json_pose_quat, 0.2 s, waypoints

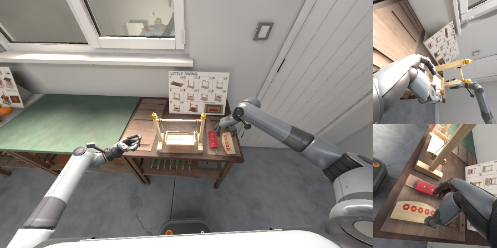R 563 -252 842, -6 -23 -97, 35 90 -24, 65, tips 17 6 123, 27 87 125, 6 88 125, -13 40 66. L 483 211 902, -7 -98 16, -93 12 34, 17, tips 17 -23 107, 26 -69 109, 6 -44 74, -13 -41 66. Base. Camera 129 -3 1417, 67 -3 -74, -4 -100 0
{"right": {"position": [0.563, -0.252, 0.842], "rotation": [0.009, -0.181, -0.976, 0.121], "gripper": 0.065, "thumb": [0.017, 0.006, 0.123], "index": [0.027, 0.087, 0.125], "middle": [0.006, 0.088, 0.125], "ring": [-0.013, 0.040, 0.066]}, "left": {"position": [0.483, 0.211, 0.902], "rotation": [0.639, 0.519, -0.389, 0.412], "gripper": 0.017, "thumb": [0.017, -0.023, 0.107], "index": [0.026, -0.069, 0.109], "middle": [0.006, -0.044, 0.074], "ring": [-0.013, -0.041, 0.066]}, "base": [0.000, 0.000, 0.000]}

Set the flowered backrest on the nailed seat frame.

{"right": {"position": [0.595, -0.269, 0.828], "rotation": [0.002, -0.131, -0.987, 0.095], "ring": [-0.013, 0.040, 0.067]}, "left": {"rotation": [0.639, 0.519, -0.389, 0.413]}}
